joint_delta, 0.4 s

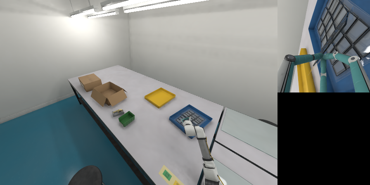R joints -9 49 69 97 -159 69 46, 380 -932 96, 31 -82 -47, 14 53 -83, 0, tips 0 -7 199, 3 2 198, -5 2 198. Torso joints 162. Base. Head -45 35. Camera 268 -73 942, 58 -58 -57, -70 -71 0

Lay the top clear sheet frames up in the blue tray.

R483506501499506496513506t500512496i487491493m514492493 B500500500
